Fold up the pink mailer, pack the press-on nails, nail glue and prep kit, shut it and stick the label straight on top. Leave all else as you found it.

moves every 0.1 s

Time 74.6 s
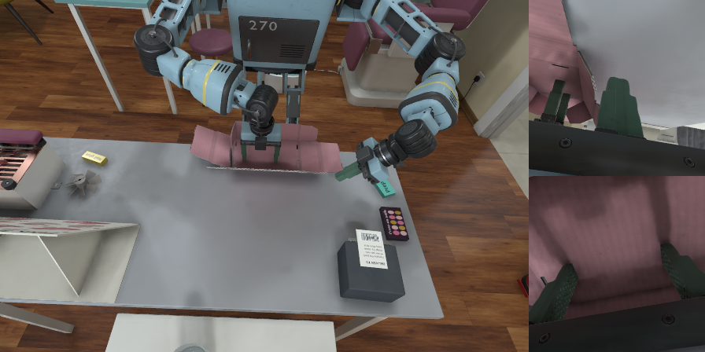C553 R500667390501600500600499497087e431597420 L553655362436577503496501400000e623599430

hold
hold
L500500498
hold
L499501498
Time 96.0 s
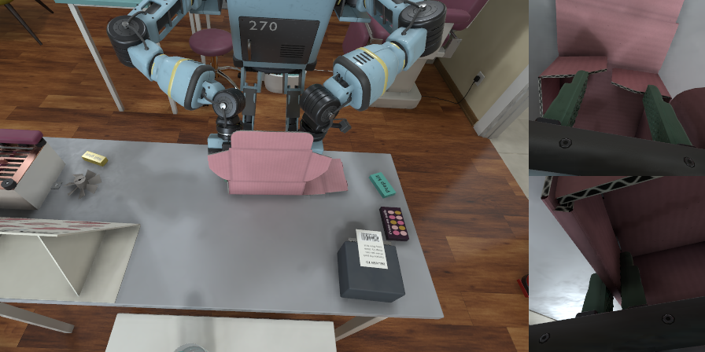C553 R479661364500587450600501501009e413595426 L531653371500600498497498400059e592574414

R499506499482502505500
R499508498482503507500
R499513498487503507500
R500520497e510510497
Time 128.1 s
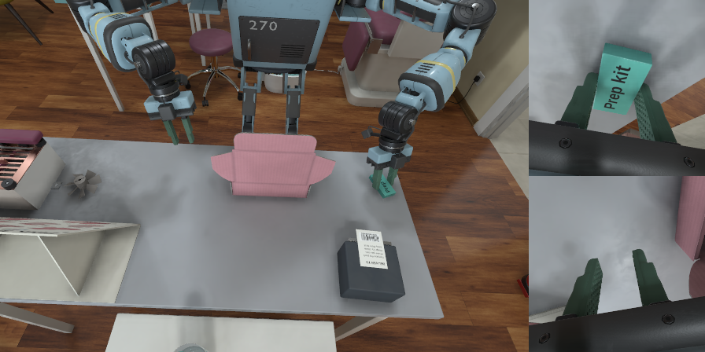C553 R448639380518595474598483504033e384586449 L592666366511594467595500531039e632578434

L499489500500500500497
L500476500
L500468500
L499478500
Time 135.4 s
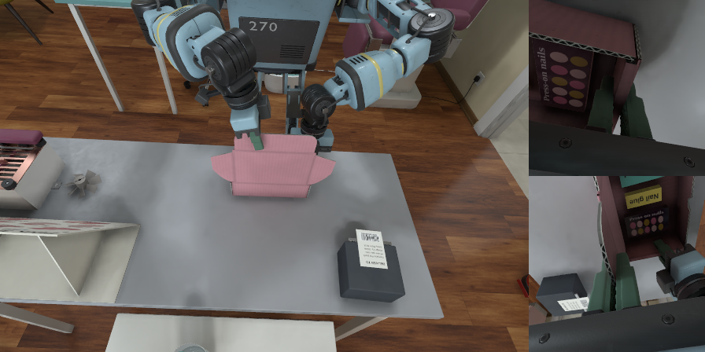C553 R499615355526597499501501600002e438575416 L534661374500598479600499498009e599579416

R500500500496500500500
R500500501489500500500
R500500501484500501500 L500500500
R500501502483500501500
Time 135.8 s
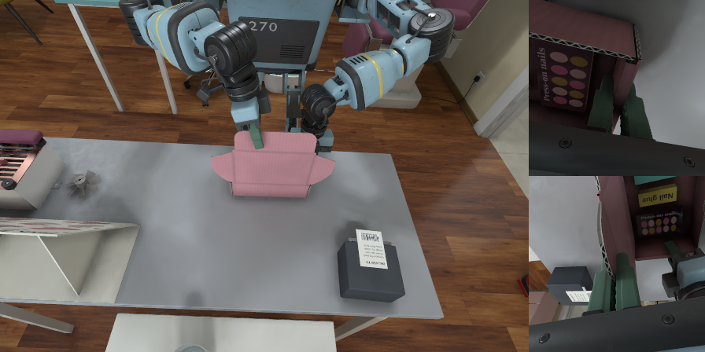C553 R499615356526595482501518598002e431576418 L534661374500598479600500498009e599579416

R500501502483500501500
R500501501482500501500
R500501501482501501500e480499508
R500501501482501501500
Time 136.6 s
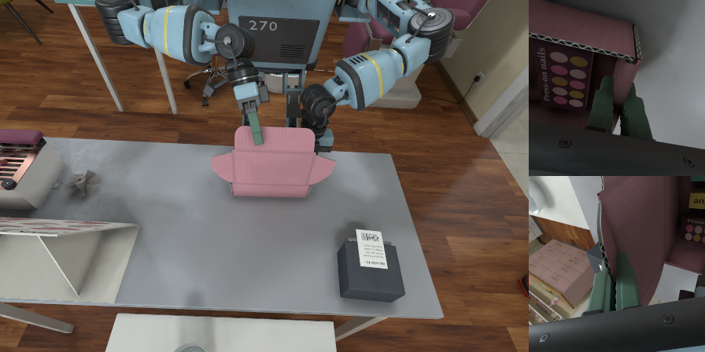C553 R499616358526573437501565576002e414579424 L534661374500598479600499498009e599578416

R500502500482501502500
R499503500483501501500
R499503499483501501500
R500503499483501502500e497514502
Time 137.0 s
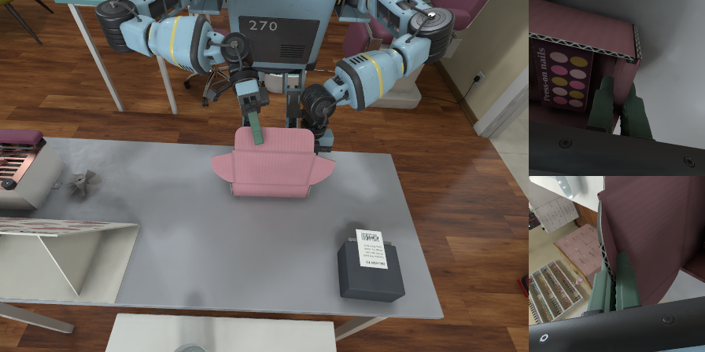C553 R499617359526554420501583556002e411584425 L534661374500598479600499498009e599578416

R500503499483501502500
R500504499482501502500
R500504499482501502500
R499504499483501501500e502518502
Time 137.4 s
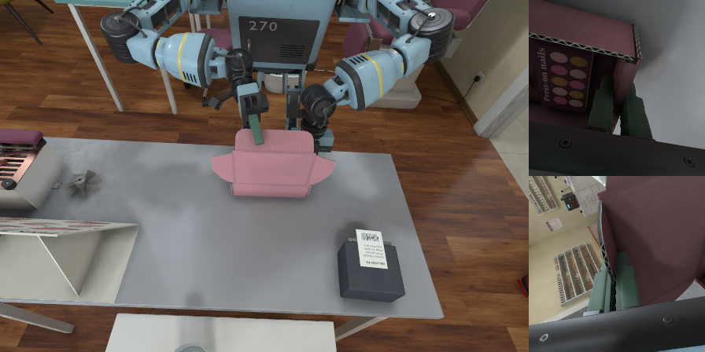C553 R499618359526530408501595531002e410593427 L534661374500598479600499498009e599578416

R499504498484501501500e503517502
R499504498483501502500e504519502
R499504498483501502500e505520503
R499504498483502501500e505520503
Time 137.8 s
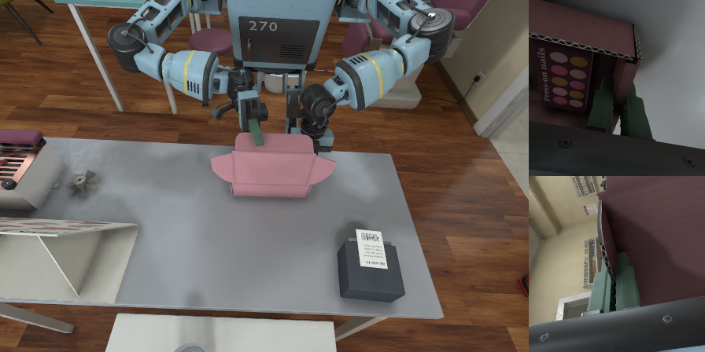C553 R499619359526505404501600506002e411601428 L534661374500598479600499498009e599578416

R499504498483502501500e507518502
R499504498483502501500
R499504497484502501500
R499504497483502501500
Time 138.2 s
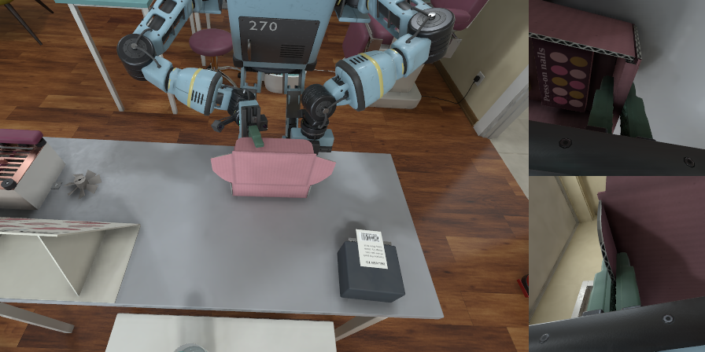C553 R499620359526479406501598479002e413608430 L534661374500598479600499498009e599578416

R499504497483502501500
R499504497484502501500
R499503498487502501500
hold
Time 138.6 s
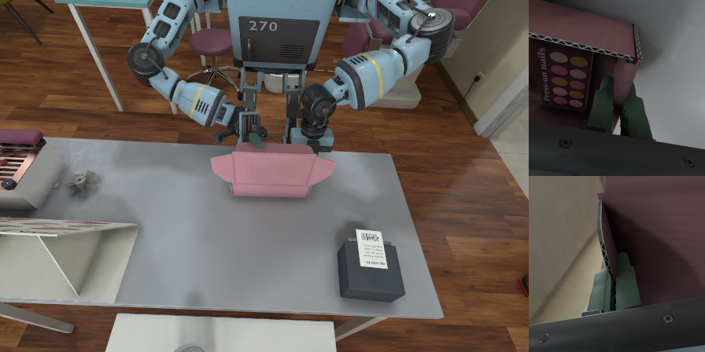C553 R499621358526459413500591458002e417614430 L534661374500598479600499498009e599578416

R499501499505502500500e499495498
R499499500516502500500
R499498500522502499500
R499497501524501499500e489482498
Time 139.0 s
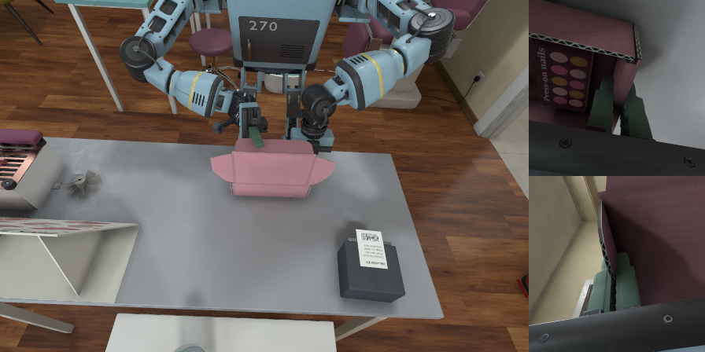C553 R499620359525483405500598483002e414610430 L534661374500598479600499498009e599578416

R499497501524501499500
R500497500523501499500
R500497500523501499528e496475495 L500500499500500500521
R500498500524501499500
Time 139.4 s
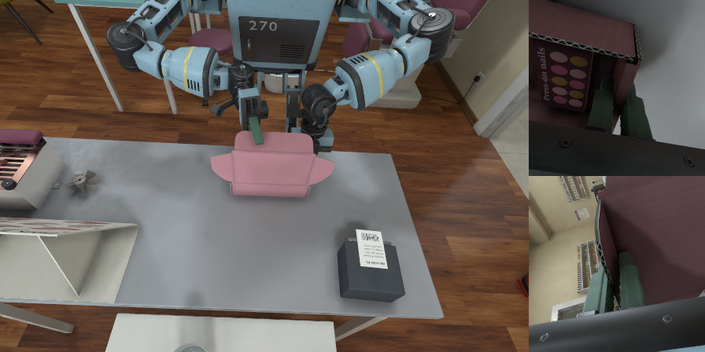C553 R499619360525519405500598519015e411600428 L534660374500598479600500498016e600578416

R500498500518500499500
R500499501508500499500
R498496508504500500500 L500491500
R495489520506500500500 L500476500
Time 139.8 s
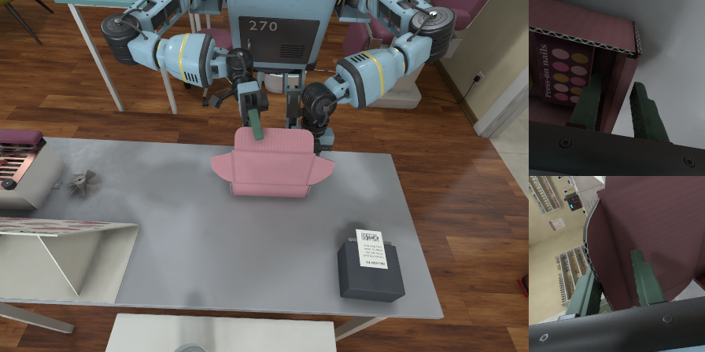C553 R498617362525532409500594533030e410594427 L534658374500598479600500498030e600578416

R490487524510500498514e485482506 L501466503499504501514e509478504
R486491518514499496500 L504464509498510502500
R485495509516497495500 L505471512497514503500
R486498502517496495500 L505481511496516504500
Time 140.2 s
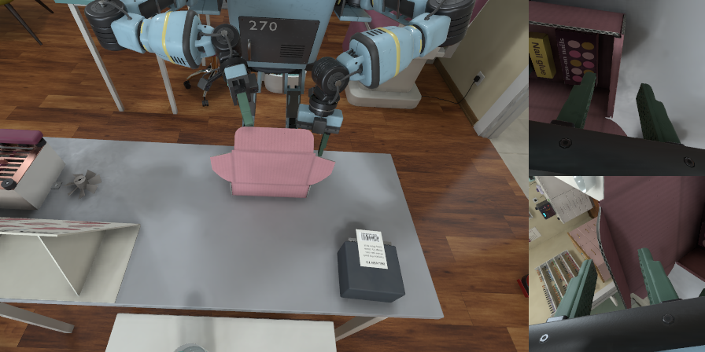C553 R492613369530550418503585553044e402587431 L535644378493597476598503482044e607569419

R485500496517497495500 L505487509496517504500
R485502494517497494500 L505488505496517504500
R486502494517497494500 L505489501497517504500
R486502493517497494500 L505489499497517504500e519499510
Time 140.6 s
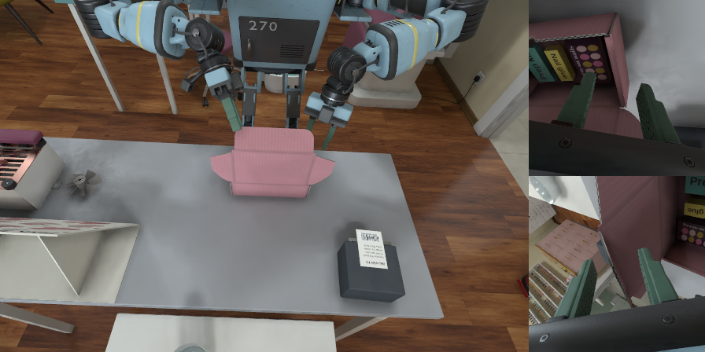C553 R486614366538566435507568573044e396582435 L537639380480594474590507456044e616569424

R486503492517496494500e495490504 L505489497496517504500e516499510
R485503492517496494500 L505489496496517504500e515500509
R486502493517497494500 L505489494496516504500
R486503493517497494500 L505489493496516504500
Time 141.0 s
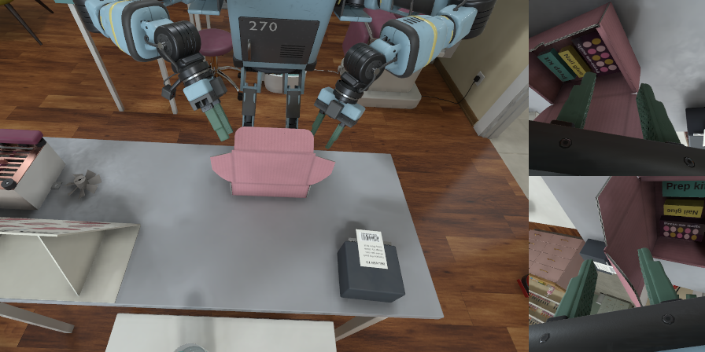C553 R480615362547577456507546588044e395579436 L540634378468591475575508435044e623569428

R487503493516496494500 L504489492496517504500
R486503493517496494500 L505489492496518504500
R486503492517497494500 L505489491496517504500
R487503492517497494500 L505489491496517504500
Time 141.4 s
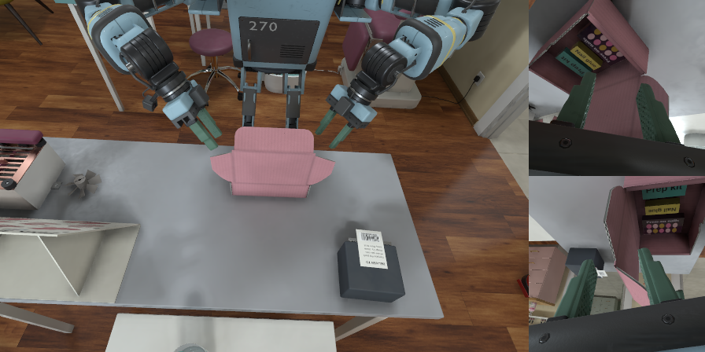C553 R473616358555581479505522597044e398581433 L542629374457588480555508417044e628571431

R486503493517497494500 L505489490496517504500
R486503493516497494500 L504489488496517504500e500503500
R490502494512497495500 L504489486496517504500
R495501497 L504489484496517504500
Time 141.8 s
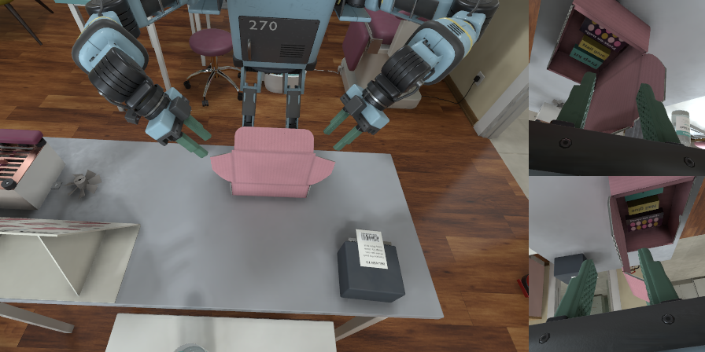C553 R469617356562578499501501600044e406582428 L544624369447584487531506405044e628574431

L504490481497517504500
L504488477496517504500
L504489474496517504500
L504490473496516503500
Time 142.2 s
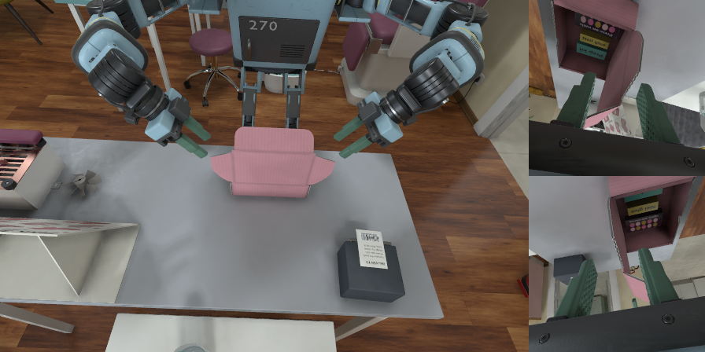C553 R468617356562579498502501600044e407582428 L546619358440580498506502400044e621577426

L502493480497512502500
L501497491498505501500
L501499498
hold
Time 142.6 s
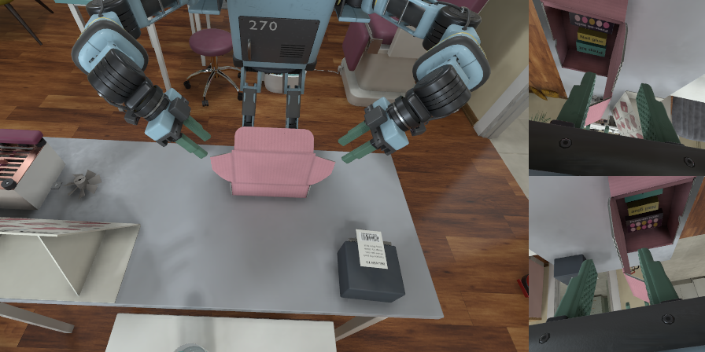C553 R468617356562579498502501600044e407582428 L546617355439579501498500400044e616578423

R500500500501500500500
hold
hold
R507508500 L493509500
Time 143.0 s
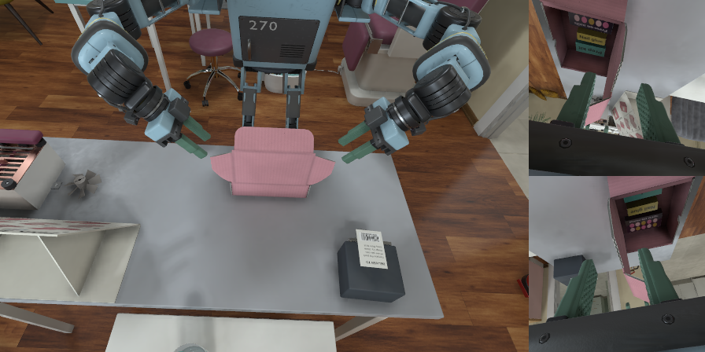C553 R469617356562579499502500600044e407582428 L546618354439579500498499400044e616578423

R513517499 L486517500500501500500
R516522499 L482522500e490507495
R517522498500500500460e506507496 L482522500500501500460e489507495
R516521499500500500460 L484520501500501500460e490509495
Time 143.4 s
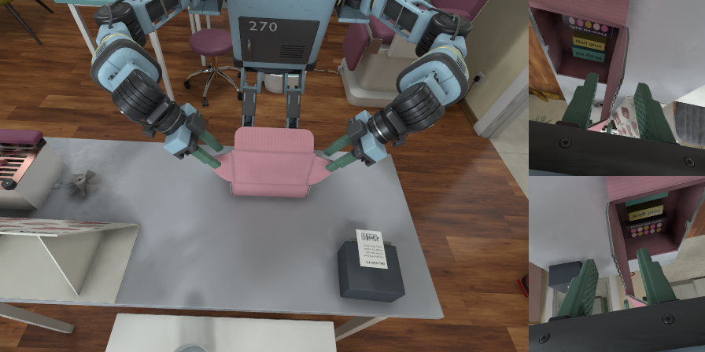C553 R476627355562579499501500600034e410586426 L538627354439579502496500400031e612582420

R513516499500500500460 L487517501500501500462e491508496
R508510500500500500473 L492510500
R502503500 L497503500
hold
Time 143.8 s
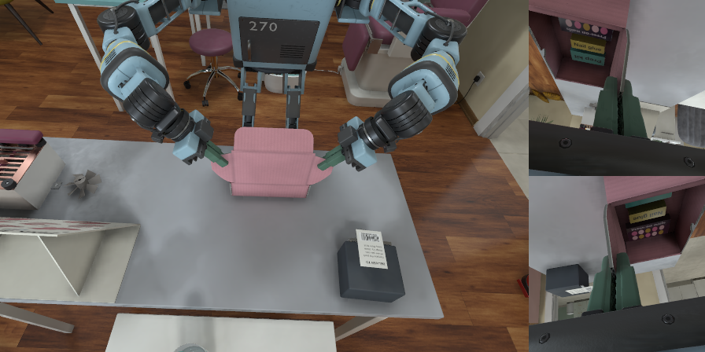C553 R479630355562579499501500600002e411588425 L536631354439579502496500400002e609584419

R500500500500502500500 L500501501500499500500
R500500501500510500500 L499501502500491500500
R500501503500517500500 L499501503500482500500
R501501504500520500500 L499501504500479500500
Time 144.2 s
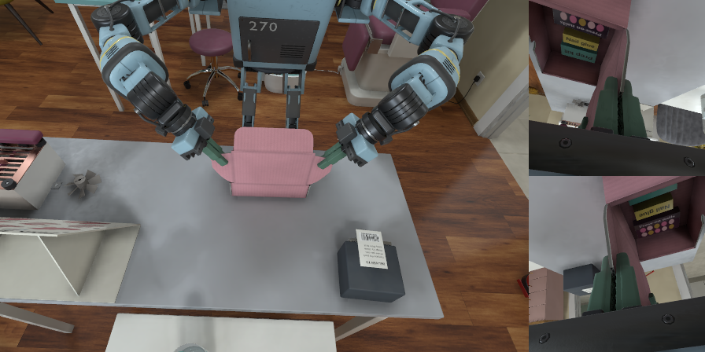C553 R479630356561579488519500598002e407588428 L536631355440579491514499401002e614583422

R501501504500521500500 L499501503501478500500
R502501503500522500500e485490510 L498502503501478500500e513485507
R502501502501522500500 L498502503501478500500
R502502503501521500500 L498502503501478500500
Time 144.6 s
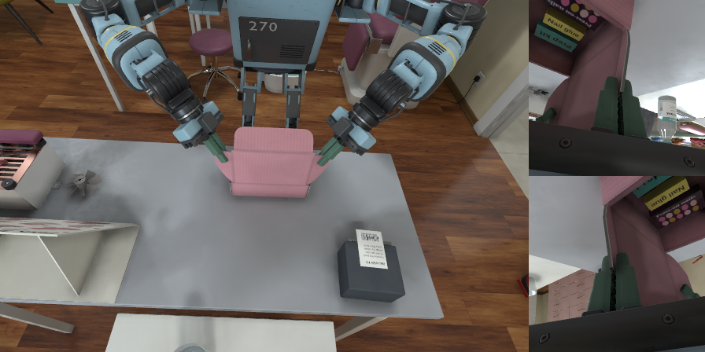C553 R479630358554578469550500586002e400585433 L535631357446579471546499411002e620577425

R502502502500521500500 L498502503501478500500
R503502502501522500500 L497502502501478500500
R503502501501522500500 L497502502501478500500
R503502501501521500500 L497502502501479500500
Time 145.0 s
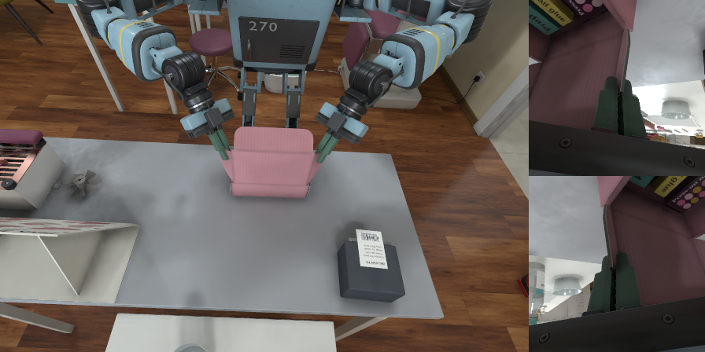C553 R480630359541578453576500565002e398581434 L534631358458578454573499431002e620571426

R503502501501521501500 L497502502501478500500e489491495
R504502501501521501500 L497502501502478500500
R504502501501522500500 L497503501502478500500
R504502501501521500500e515497489 L497503501502478500500
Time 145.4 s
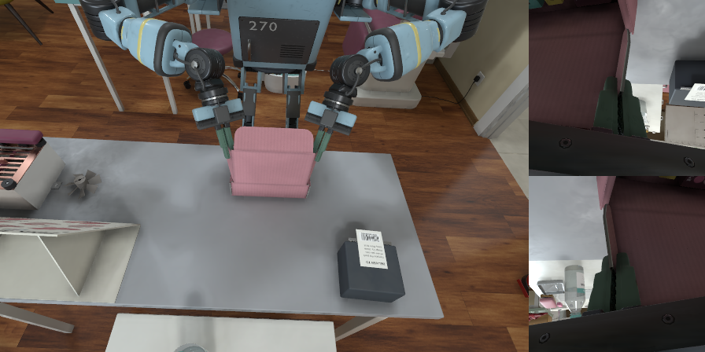C553 R481630360524578442593499537002e402580431 L533630359475578442591499459002e615568423

R504502500501521500500 L496503501502478500500
R504502500501521500500 L496503501502479500500
R504502499501521500500 L496503500502478500500
R504502499502521500500 L497503500502478500500e474498491
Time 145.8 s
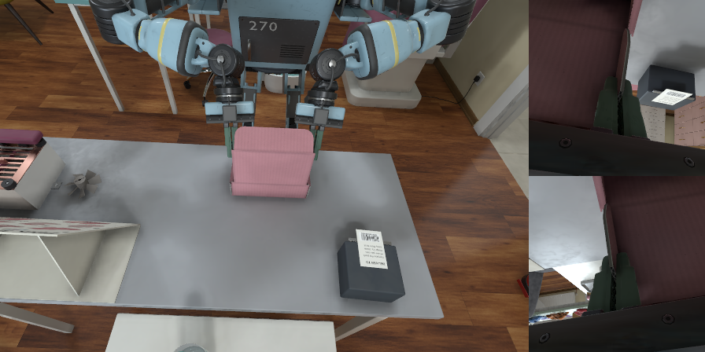C553 R483630360504578438600499506002e409580426 L531630359495578437600500492002e606568419

R504503500500520500500 L497504501500480500500
R503505506491511501500 L499506507492489500500
R501508512483503501500e496510502 L501509513483497501500
R501510515480499501500e494514504 L501511516480500501500
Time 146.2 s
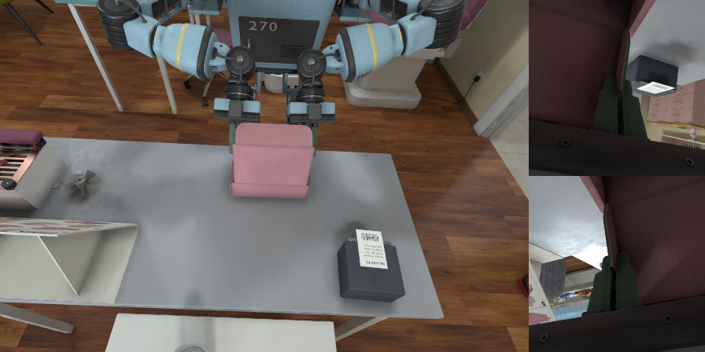C553 R484632364495565424600498492002e413582424 L531632363503564423600501505002e601569417

R501512515480499502500e496518503 L501512515480500500500
R500513513479500502500e501522501 L501513513480500500500
R500514513479500501500e504525501 L501514513479500501500
R500514511480501501500e507526501 L501514511480500500500
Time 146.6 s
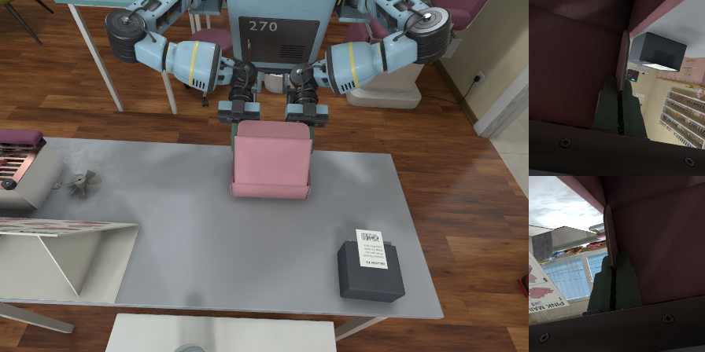C553 R484636371496535407600496494002e413591425 L531636370502535406600503503002e598578415

R500515510480501501500e510527500 L500515510480499500500
R500516510481500501500e510525500 L500515510481499501500e486535499
R500516509485500501517 L500515509485500500500e492536502
R500510505493500501500 L501509505492500500500e497521503
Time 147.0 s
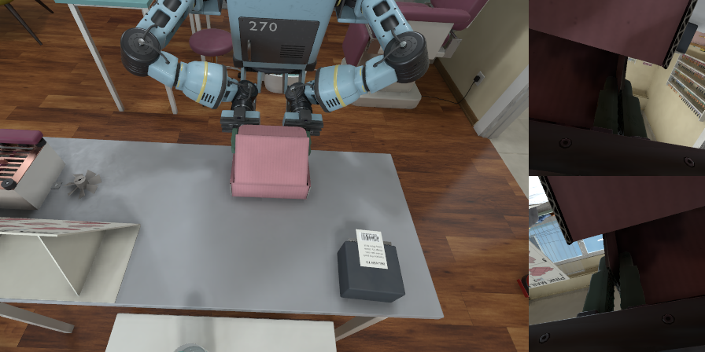C553 R484642375496510401600494495015e417602426 L531641374502507400600505502002e592592415

Le500507502
R499500499500501500500 L500503500
R499501502
R499499516502499501500
